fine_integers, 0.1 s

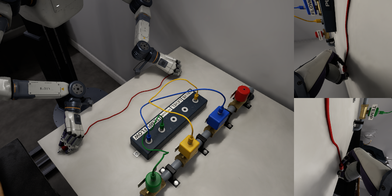R 430 -473 11, -24 -76 -60, 95 -30 0, 16, tips 14 25 124, 15 69 125, 7 44 74, -10 40 66, -21 39 60. L 636 134 11, 31 74 -60, -92 38 0, 16, tips 15 -25 124, 15 -69 126, 6 -44 74, -10 -40 66, -21 -39 59. Base. Camera 908 -698 807, -30 57 -76, 88 47 0
42964,-47251,1140,19486,14275,-9703,1574,1447,2527,12437,1521,6850,12541,665,4352,7404,-974,4018,6581,-2135,3869,5964,63643,13419,1148,-12746,19058,6333,1591,1470,-2538,12410,1519,-6893,12565,617,-4366,7380,-994,-4024,6601,-2136,-3886,5932,0,0,0

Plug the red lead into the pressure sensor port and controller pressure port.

42974,-47263,1038,19491,14288,-9699,892,1548,3026,12438,1521,6350,12541,661,4360,7424,-977,4010,6582,-2115,3872,5969,63660,13415,1056,-12757,19074,6344,958,1469,-2938,12460,1520,-6291,12565,607,-4380,7352,-996,-4026,6603,-2109,-3895,5898,-3,-12,0
